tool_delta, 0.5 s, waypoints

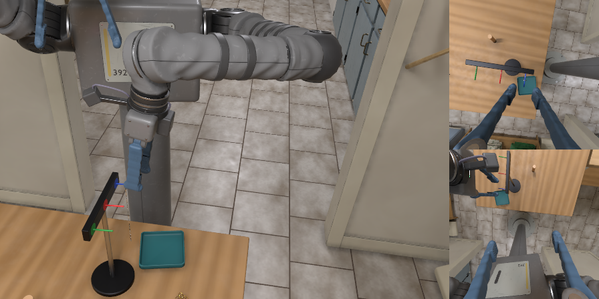R -255 330 765, 0 100 0, -99 0 -15, 124. L -131 524 612, -17 99 3, 13 0 99, 36. Camera 773, 4 60 80, 100 -6 0

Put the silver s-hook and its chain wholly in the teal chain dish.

R500500500500500500500 L501499506501500499495
